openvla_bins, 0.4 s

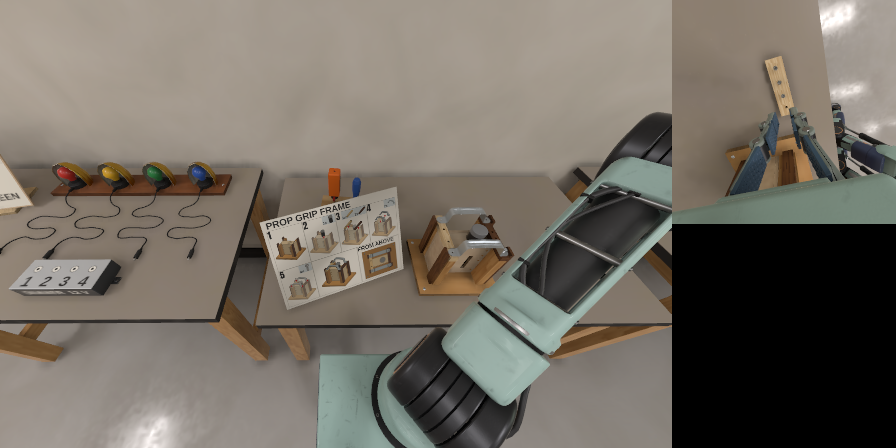R 631 142 718, 0 65 76, 1 76 -65, 22. Base. Head 0 50. Camera 1501, 0 -64 -77

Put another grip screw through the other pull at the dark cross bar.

140 153 155 128 128 128 41 128 128 128 128 128
